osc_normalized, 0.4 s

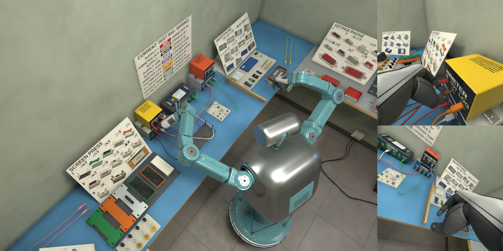R 469 -309 223, 0 4 -100, 100 -7 -1, 11, tips 15 29 124, 15 65 125, 6 44 74. L 703 398 146, 59 18 -79, 29 -96 0, 1, tips 16 -36 124, 16 -58 124, 7 -45 62. Base. Camera -104 716 1474, 45 -29 -85, -55 -83 -1

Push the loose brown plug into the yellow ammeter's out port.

[0.000, 0.000, 0.000, 0.000, 0.000, 0.000, 0.78, 0.000, 0.000, 0.000, 0.000, 0.000, 0.000, 0.000, 0.000, 0.000, 0.017, 0.009, -0.003, 0.000, 0.000, 0.000, 1.00, -0.003, -0.041, -0.011, 0.006, 0.046, -0.013, 0.000, 0.000, 0.000, 0.000, 0.000, 0.000]
